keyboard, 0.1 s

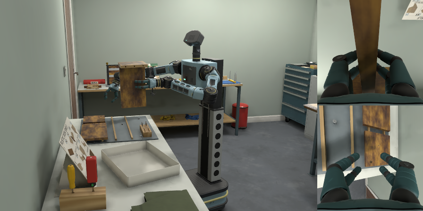R -404 578 2513, -31 80 -51, -88 -45 -16, 45, tips 19 -31 131, 19 30 131, -19 31 131, -19 -30 131. L -152 375 2089, -97 1 -24, 24 0 -97, 8, tips 18 9 130, 19 -16 130, -19 -16 130, -19 9 130. Base. Camera 759, 0 24 97, 100 0 0

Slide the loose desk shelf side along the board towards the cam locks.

L> d14 r12 s13 x8
